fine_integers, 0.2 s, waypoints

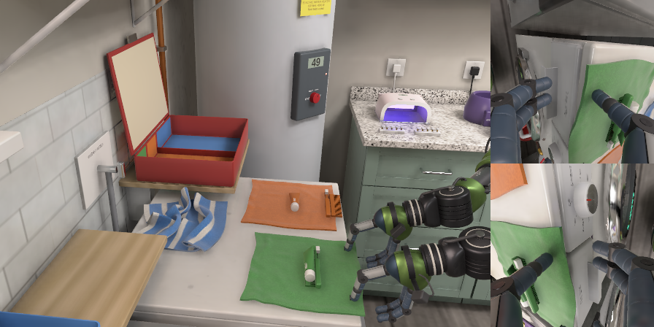R 387 -80 1, 55 0 -83, -83 0 -55, 50, tips 0 -34 145, 12 34 146, -12 34 146. L 388 88 -1, 55 0 -84, 84 -1 55, 50, tips 0 34 145, 12 -34 146, -12 -34 146. Base. Camera 561 791 628, 11 -90 -42, -99 -13 1
38684,-8010,78,-18878,18926,-5730,5016,0,-3363,14499,1151,3364,14624,-1152,3363,14631,38780,8760,-84,18957,18851,5660,5044,0,3397,14490,1152,-3354,14620,-1151,-3361,14608,0,0,0

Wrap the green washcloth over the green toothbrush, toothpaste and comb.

38931,-7989,248,-18759,18820,-5851,4386,0,-3017,14518,1151,3097,14618,-1151,3096,14625,39029,8778,159,18840,18748,5762,4439,0,3137,14472,1152,-3087,14614,-1151,-3094,14602,6,-7,4
